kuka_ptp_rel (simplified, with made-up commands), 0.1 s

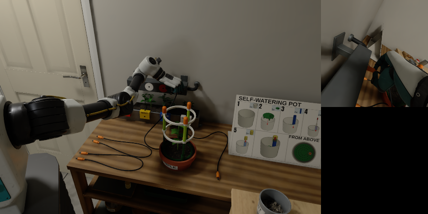R joints 52 42 38 -25 -93 93, 386 -748 225, -4 -24 -97, -60 -77 22, 0, tips 15 38 105, 19 54 108, 6 45 63, -10 44 56, -22 42 51. Torso joints 377. Base. Camera -560 -292 823, 79 -30 -54, -36 -93 0

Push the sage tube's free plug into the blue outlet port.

PTP_REL {A1 0.95, A2 -0.28, A3 -1.55, A4 -0.68, A5 0.80, A6 0.27}
